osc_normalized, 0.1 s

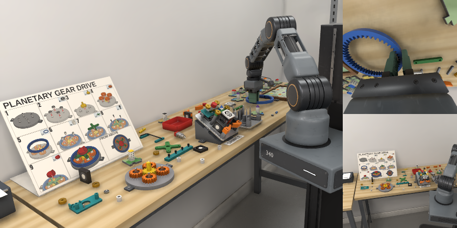R -137 -495 35, 0 0 -100, 93 37 0, 14. Base. Camera 951 747 482, -43 -86 -29, -88 46 -7

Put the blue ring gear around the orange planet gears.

[0.049, 0.002, 0.119, 0.000, 0.000, 0.000, 0.86, 0.000, 0.000, 0.000]
